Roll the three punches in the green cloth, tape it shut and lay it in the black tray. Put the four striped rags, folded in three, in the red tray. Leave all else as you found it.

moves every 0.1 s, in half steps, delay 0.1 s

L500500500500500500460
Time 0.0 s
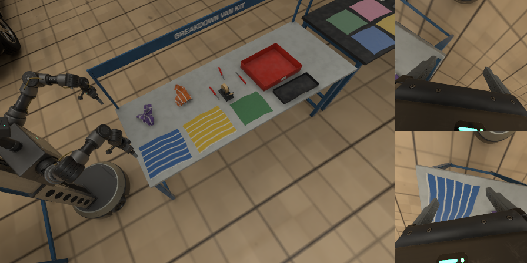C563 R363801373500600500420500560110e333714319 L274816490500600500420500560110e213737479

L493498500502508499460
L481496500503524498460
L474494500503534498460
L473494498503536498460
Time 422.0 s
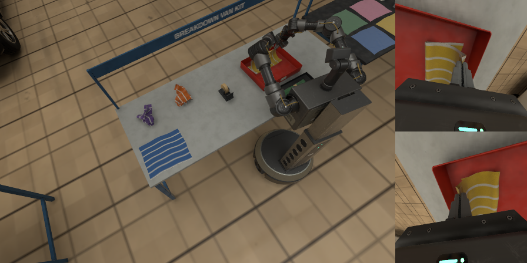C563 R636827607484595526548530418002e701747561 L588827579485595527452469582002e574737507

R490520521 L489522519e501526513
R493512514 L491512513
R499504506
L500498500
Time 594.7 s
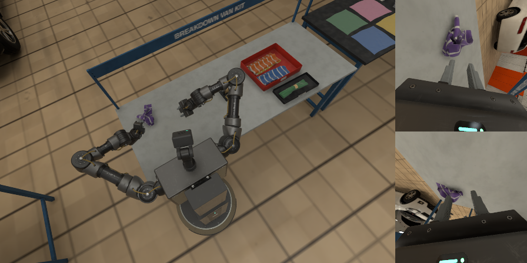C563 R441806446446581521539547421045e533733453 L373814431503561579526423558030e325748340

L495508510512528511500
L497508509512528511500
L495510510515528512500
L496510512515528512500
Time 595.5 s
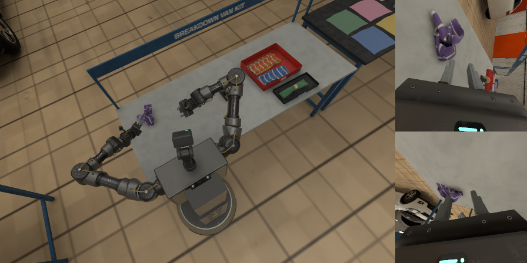C563 R441806446446581521539547421045e533733453 L371817436526549583557423527030e317766328

L495510510512528511500e498516497
L497510509512528511500e499508498
L497510509512528511500e500512504
L497510509512528511500
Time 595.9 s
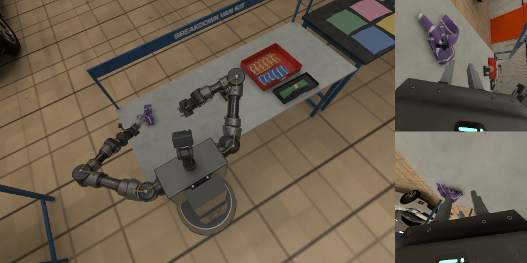C563 R441806446446581521540547421045e533733452 L370820438539544581567427507030e316770327

L497510509512528511500
L495512508513528513500
L494512509513528513500
L495510508512528511500
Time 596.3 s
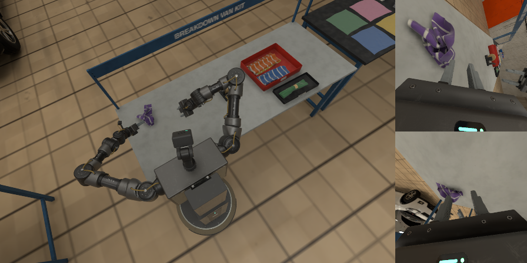C563 R441806446446581521539547421045e533733453 L369822440551541575573433487030e316773329

L495510508512528511500
L495510508512526511500
L495512508512526511500
L495512508512528511500
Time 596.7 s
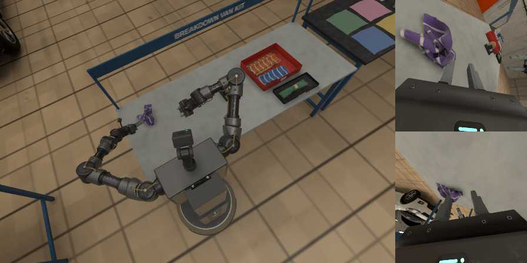C563 R441806446446581521539547421045e533733453 L368824441562540567574442466030e317774333

L495512508510528512500
L494512509513528513500
L494510509512528511500
L494512506512528511500
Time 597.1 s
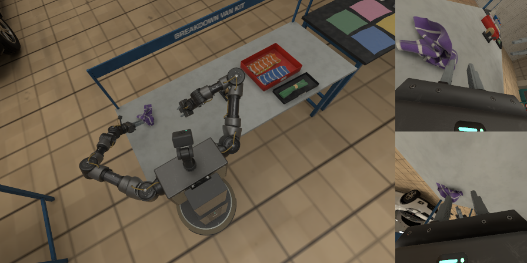C563 R441806446446581521539547421045e533733453 L367827443572540557569452446030e320775339

L494512506512526511500
L494512506513526513500
L495512508511528514500
L494512509512528511500
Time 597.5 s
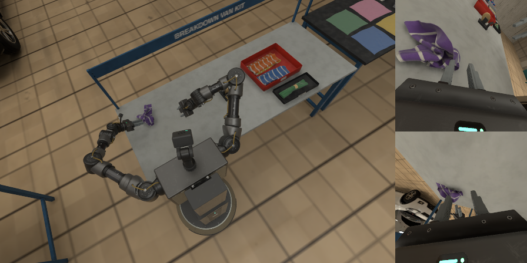C563 R441806446446581521539547421045e533733453 L365829444578542546561463430030e323775347

L493514507512528511500
L492514505512526511500
L494510506509522511500
L498508504505516508500
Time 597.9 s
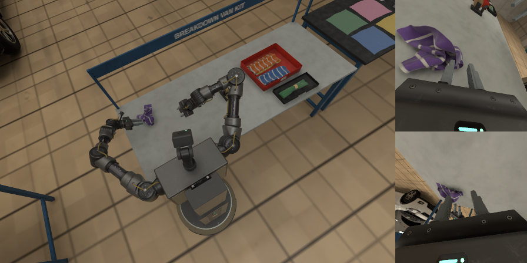C563 R441806446446581521539547421045e533733453 L364832446583546533548474416030e328775356

hold
L500500500
hold
hold
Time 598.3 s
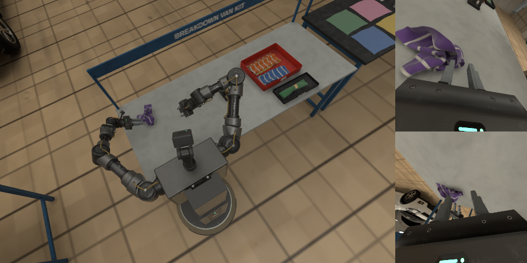C563 R441806446446581521539547421045e533733453 L364832446583547530544477413030e331775360

L504502502
L509506503499502498500
L516510506
L520512509498502497500
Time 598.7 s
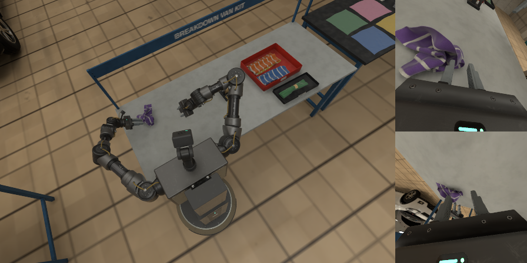C563 R441806446446581521539547421045e533733453 L365833447583547529543476413030e331776360

L523512509496502498500
L524512508496502498500
L522512508496500498500
L522514508496500498500
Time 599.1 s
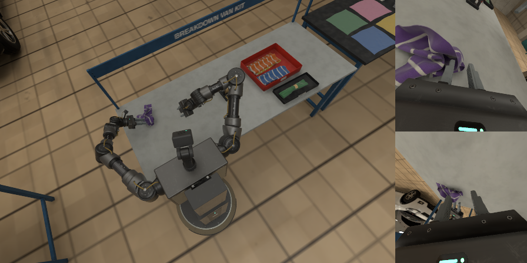C563 R441806446446581521539547421045e533733453 L369836449585546527542474413030e333778363

L523512509496502498500
L523512509
L519510507499502498500
L515508505499500498500
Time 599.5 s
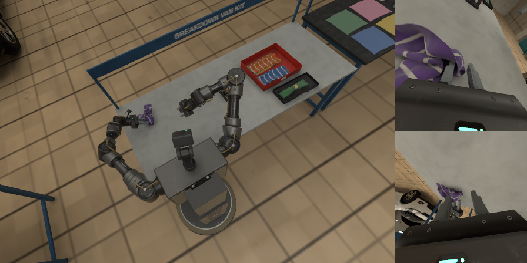C563 R441806446446581521539547421045e533733453 L374839450585546525541471413030e336781366

L507504503499500498500
hold
hold
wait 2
L499498498494496499484
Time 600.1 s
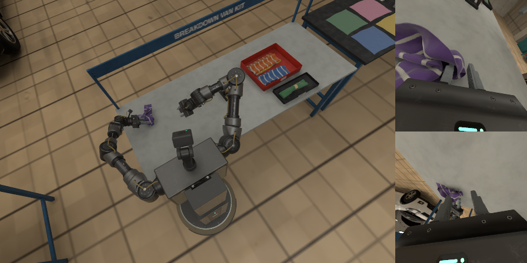C563 R441806446446581521539547421045e533733453 L375839451586545524540470413030e337782367

L501496497491490497500
L500496496485484495500
L500496496482480495500
L500496496481476493500
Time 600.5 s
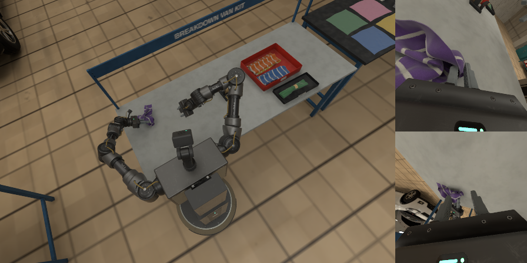C563 R441806446446581521539547421045e533733453 L375839451585545528546462420014e335782365

L501496494480476491500
L501496494477476491500
L500494496480476491500
L500496496480476491500
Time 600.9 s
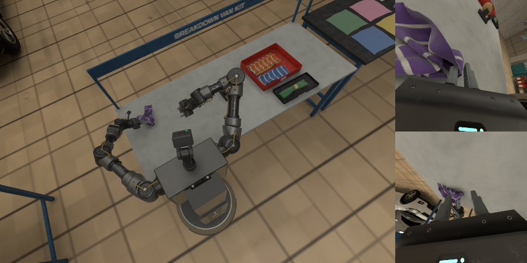C563 R441806446446581521539547421045e533733453 L375838450582545536556448436014e331781360

L501496497481476489500
L501496497481478489500
L499496498482478490500
L501496497482476490500
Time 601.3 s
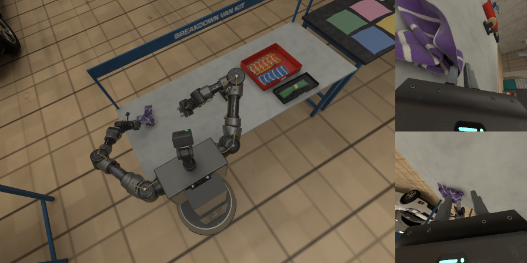C563 R441806446446581521539547421045e533733453 L375837449579544543561436454014e328782355

L501496497482476488500
L501496497482476488500
L501496497482476488500e489500479
L499494498485476488500
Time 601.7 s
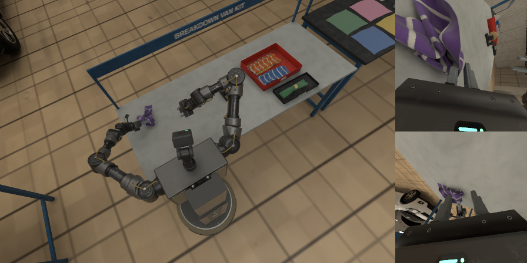C563 R441806446446581521540547421045e533733453 L375837449574544551562426474014e325783350

L501494497484476486500
L501496497484476486500
L500496500484476486500
L500496500486476485500
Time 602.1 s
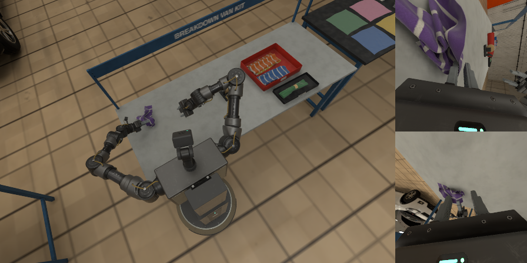C563 R441806446446581521539547421045e533733452 L375836448568543559557418493014e323784346

L501496497486476485500
L501496497487476487500
L499494498487474487500
L500496500489474486500
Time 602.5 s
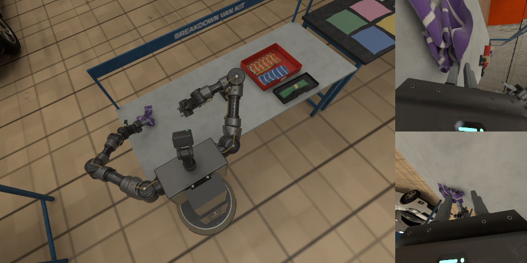C563 R441806446446581521539547421045e533733452 L375835448562543566548413512014e321786342

L500496500490472485500
L500496500491472487500
L500494500491472487500
L502494499492472488500
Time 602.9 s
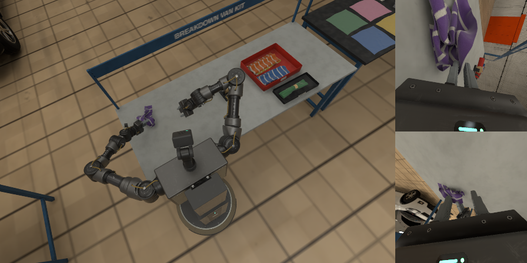C563 R441806446446581521540547421045e533733452 L375834448552542575535410527014e320788338

L502494499492472488500
L500492500496472491500e500496500
L499492503497470492500e500498500
L499492503498468494500
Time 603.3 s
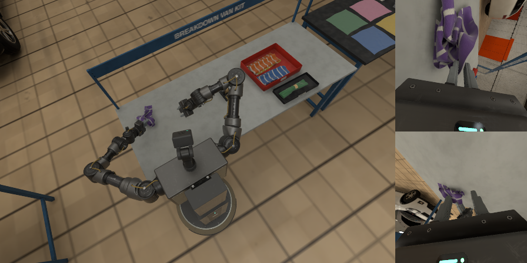C563 R441806446446581521539547421045e533733452 L375832448539542582521409536014e319789337

L501496502498468494500
L501496502501468497500
L501498502500468500500
L501500502500468500500
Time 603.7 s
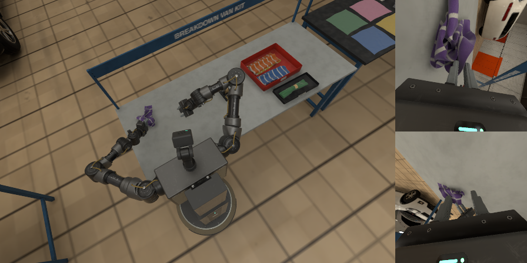C563 R441806446446581521539547421045e533733453 L375831448520541589509409540014e320790338

L501500502500468500500
L500500500502474499500
L500498500502482499500
L500500500500490500500
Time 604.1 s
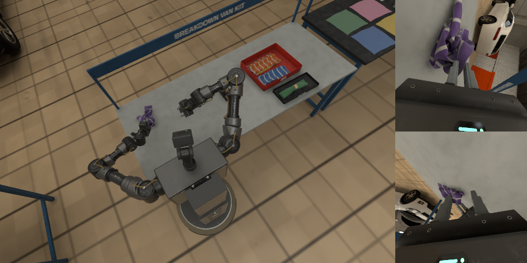C563 R441806446446581521539547421045e533733453 L375832449502541591500409541014e322792343

hold
hold
hold
Le499480506
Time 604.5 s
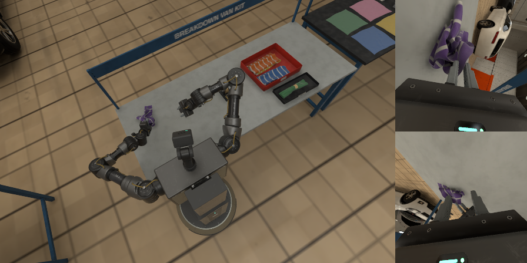C563 R441806446446581521539547421045e533733453 L375831449499541591499409541014e323793344

Le500462512
Le500450514
L502498499e505444518
Le506442520
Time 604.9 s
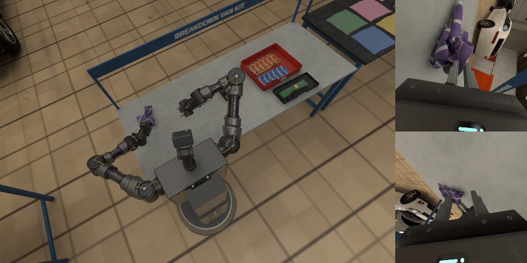C563 R441806446446581521539547421045e533733453 L375831449499541591499409541014e323786346

Le511442524
L500500500499498503500e513452525
L500502500499494506500e515466524
L502502499498488508500
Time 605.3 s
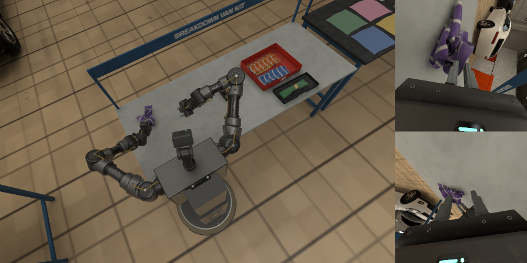C563 R441806446446581521539547421045e533733453 L376831449498541591500409541014e325775351

L506506498494480513500
L507500500495476518500
R503500501 L504502500496478517500e554478570
L504502500497480514500e564486573
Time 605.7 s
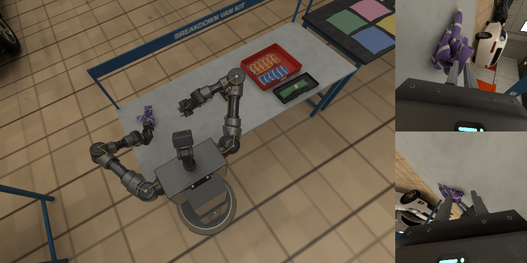C563 R441806446446581521539547421045e533733452 L377832448482542589503410544014e331770360

L502504499497480514500e578498581
L504504500497482514500e595496589
R500500500 L507502500494482513500e634450597
L506500501494478516500e691404601
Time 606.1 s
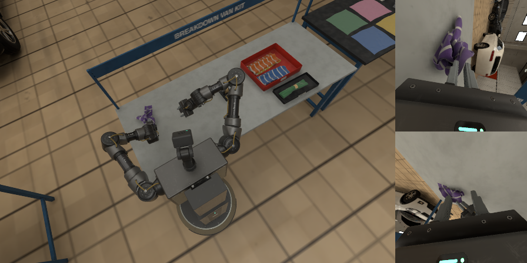C563 R441806446446581521540547421045e533733452 L378833448468542585505411546014e346768376

L501494502496472519500e717404586
L499494498497470521500e702442558
L500494496497470521500e669474536
L498498494496476517500e622494519
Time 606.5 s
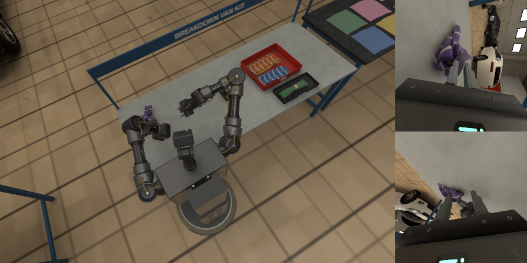C563 R441806446446581521539547421045e533733452 L379832448449539577509414550014e384751393

L500500496498482511500e580502510
L501500497499490506500
L502500499
hold
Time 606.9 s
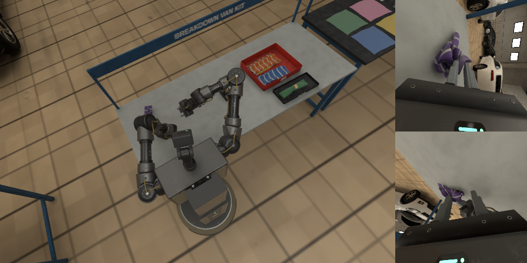C563 R441806446446581521539547421045e533733453 L379832447439536570509415551014e402751395

hold
hold
L503500501
L506502501
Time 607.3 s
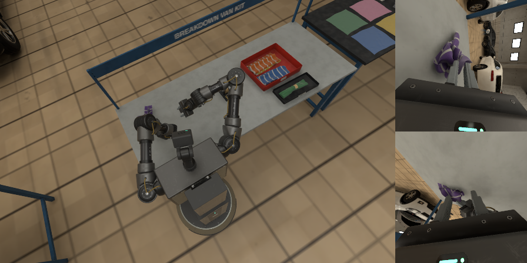C563 R441806446446581521539547421045e533733453 L379832447439536570509415552014e402751396

L506502501
L506502501
hold
hold
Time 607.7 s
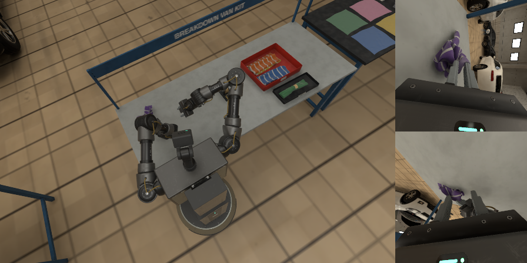C563 R441806446446581521539547421045e533733453 L380833448439536570509415552014e403752396

hold
L500500500
L500500500498500501497
L500500500498500501496
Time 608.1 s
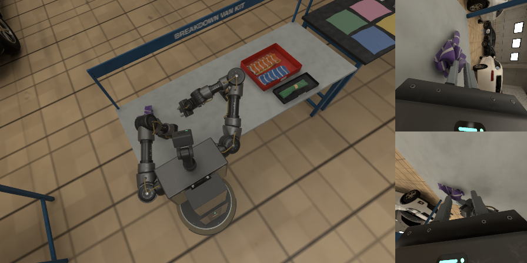C563 R441806446446581521539547421045e533733453 L380833448439536570509415552014e403752396

L500500500500500500508
L500500500500500500497
L500500500500500500497
hold
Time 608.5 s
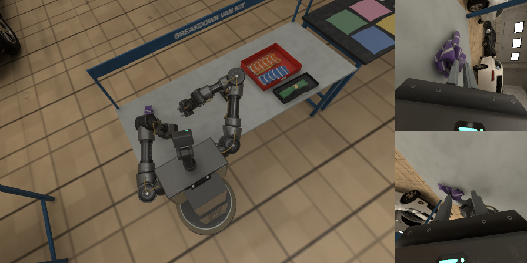C563 R441806446446581521539547421045e533733453 L380833448438536570509415552008e403752396

L500500500500500500497
L500500500500500500497
hold
hold
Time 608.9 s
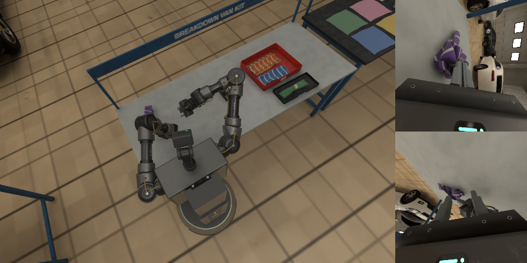C563 R441806446446581521539547421045e533733453 L380833448438536570509415552002e403752396

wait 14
R498498501499502503500 L498486501499504503500
R494496502499506506500 L497472507498506504500
R491492501497510509500 L493456512495510508500
R488490503496512512500 L491446515494514509500
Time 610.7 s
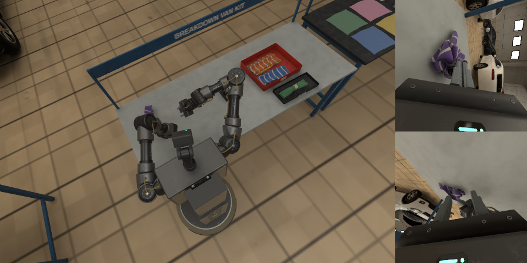C563 R440806446445580522537547420045e533733453 L380830448439536571512416553002e402749395

R486490504497512514500 L491440515494516509500e470438472
R486490504497512514500 L492438517492516510500e468438468
R488490503497512514500 L493438519493516512500e446450468
R486490504497512514500 L493434519493516512500e434456464
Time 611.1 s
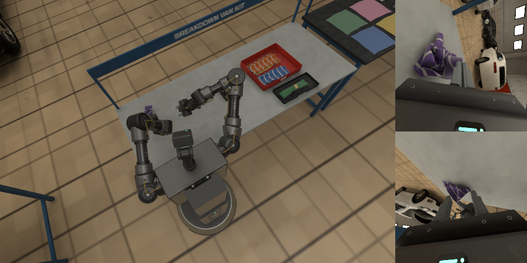C563 R438804447440576525526548416045e534734453 L378818452445535575523420555002e396737390

R486490504495512515500 L493434519491516513500e447454463
R486490504495512515500 L495432518490516518500
R488490503497512514500 L500430519488516522500
R489490505497512514500 L508428523488516522500e463468464
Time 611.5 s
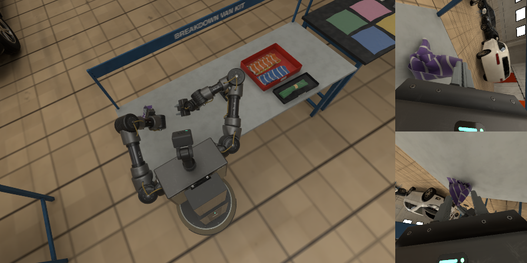C563 R435802448434570528513547413045e534735454 L377804456450535579537426556002e386728382

R487490506497514514500 L507426526487516520500e464472466
R487492506497512514500 L507430526489514519500
R486490504497512514500 L509430525490514521500
R489490505497512514500 L513432525488516522500
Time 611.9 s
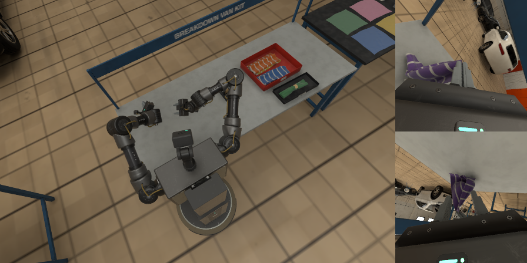C563 R432800449431564533500546411045e532736454 L378789461453535581554439558002e380720375

R491490504497512514500 L513432525488516522500
R488490503496512512500 L512436523489514519500
R488490503496512512500 L511440521488508518500e521472481
R487490506497512514500 L511440521489504516500e532474487
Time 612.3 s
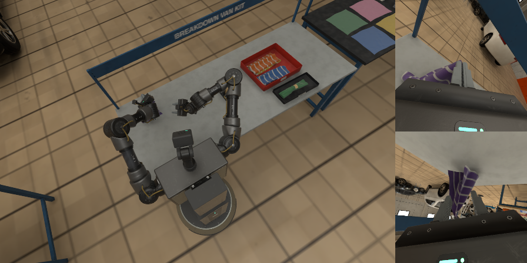C563 R430798450428558538488543410045e530736454 L381776466456535583568453556002e380714370

R490492507497512514500 L513442520490504518500e534480490
R490490507497512514500 L512444518491504515500
R488490503497514514500 L510446520491502515500
R488490503497514514500 L510446520489502516500
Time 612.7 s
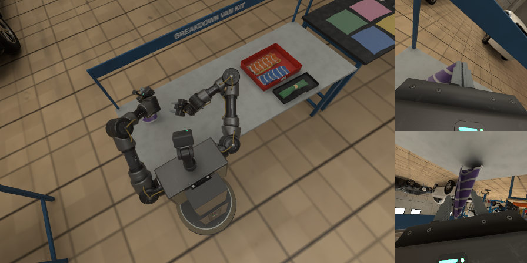C563 R427796451426552543476539411045e526735454 L383763471454536581575467557002e387710367

R489490505497512514500 L512446518489504516500
R490490507495512515500 L514446517489504516500
R489490505495512515500 L515450519490502518500e525504510
R487490506497514514500 L515450519490502518500e520510516
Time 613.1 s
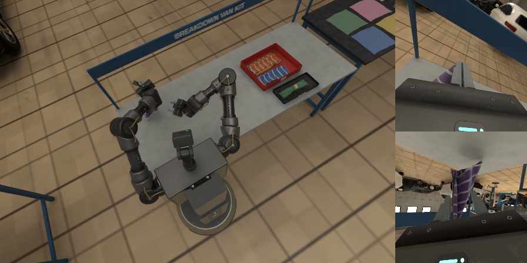C563 R425794452425546548464533413045e521733454 L386752475452537579579480558002e394708367

R487490506496514512500 L514454517489502516500e521512515
R489490505496512512500 L513456516491502515500
R492492503498510511500 L510464512491502513500
R494494502498506508500 L511472510495502510500e520504509
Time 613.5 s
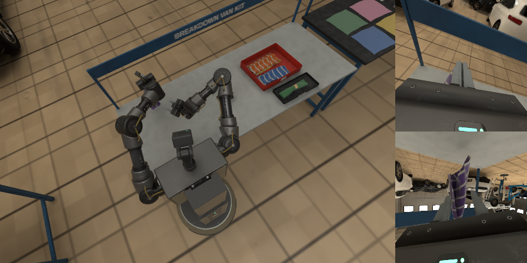C563 R422792453426540554453526416045e514730451 L388742478448537577582494558002e399710370

R497496502500504504500 L506486506
hold
hold
hold
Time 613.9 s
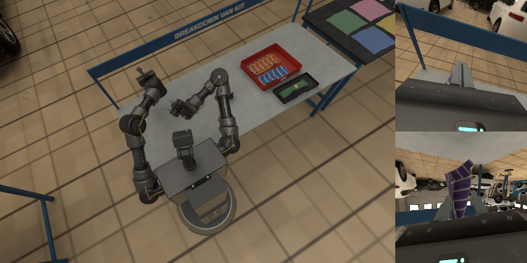C563 R421791454426537556449524417045e511728450 L390739480447537576582500557002e402710371

hold
hold
hold
hold
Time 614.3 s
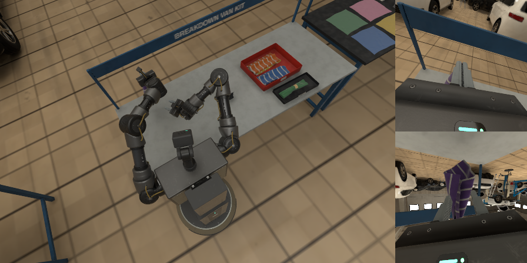C563 R422791454426537556449524417045e511728450 L390739480447537577582499557002e402710371

hold
hold
hold
hold
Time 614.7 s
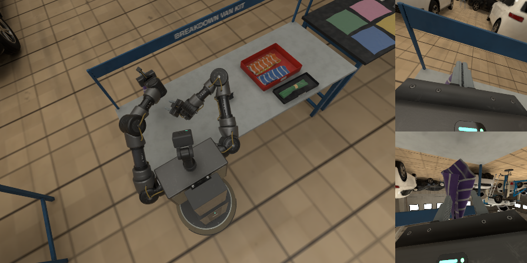C563 R421791454426537556449524417045e511728450 L390739480447537577582499557002e402710371

hold
hold
hold
hold
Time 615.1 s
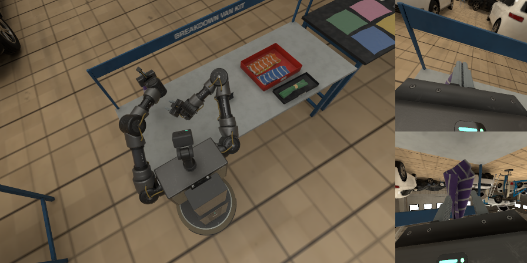C563 R421791454426537556449524417045e511728450 L390739480447537577582499557002e402710371

hold
hold
hold
hold
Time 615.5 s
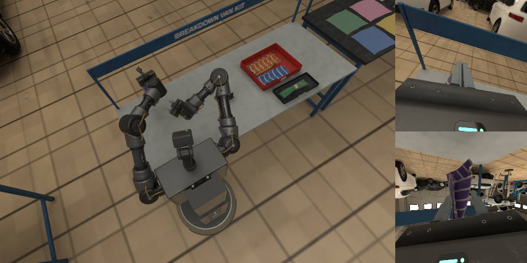C563 R421791454426537556449524417045e511728450 L390739480447537577582499557002e402710371

hold
hold
hold
hold
